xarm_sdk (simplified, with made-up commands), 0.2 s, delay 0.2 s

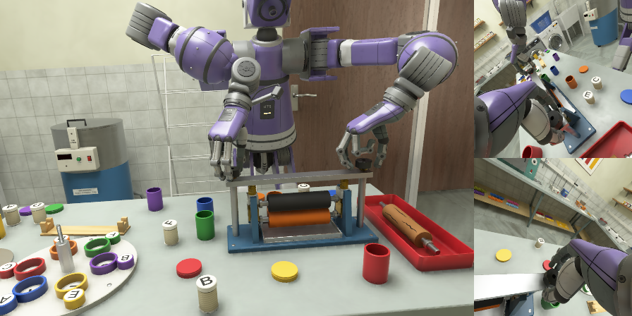R 534 -150 974, 0 0 -100, 84 -55 0, 44, tips 14 17 124, 24 76 125, 6 77 125, -10 40 65. L 534 142 973, 0 2 -100, 15 99 2, 44, tips 15 -17 125, 24 -76 125, 6 -77 125, -10 -40 66. Base. Camera 1190 -167 1190, -96 4 -28, 6 100 -5
right.set_servo_cartesian([533.9, -150.2, 974.4, -179.8, 0.1, 57.0])
right.set_gripper_position(391)
right.move_thumb(14.4, 17.1, 124.2)
right.move_index(24.1, 75.8, 125.5)
right.move_middle(6.4, 76.9, 125.4)
right.move_ring(-9.9, 40.1, 65.4)
left.set_servo_cartesian([533.7, 142.4, 972.8, 179.1, -0.2, 171.4])
left.set_gripper_position(394)
left.move_thumb(15.2, -16.9, 124.6)
left.move_index(23.6, -76.0, 125.0)
left.move_middle(6.5, -76.7, 124.9)
left.move_ring(-9.9, -40.1, 65.6)
base.move(0.0, 0.0, 0.0)

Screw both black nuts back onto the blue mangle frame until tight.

right.set_servo_cartesian([534.5, -151.3, 974.8, -179.9, 0.1, 98.1])
right.set_gripper_position(394)
right.move_thumb(14.5, 17.0, 124.3)
right.move_index(24.1, 75.2, 125.4)
right.move_middle(6.4, 76.7, 125.4)
left.set_servo_cartesian([533.7, 142.4, 973.6, 179.7, 0.1, 213.5])
left.set_gripper_position(396)
left.move_thumb(15.0, -16.9, 124.6)
left.move_index(23.6, -76.7, 124.9)
left.move_middle(6.5, -76.7, 124.8)
left.move_ring(-9.9, -40.2, 65.7)
base.move(-0.2, -0.1, 0.0)
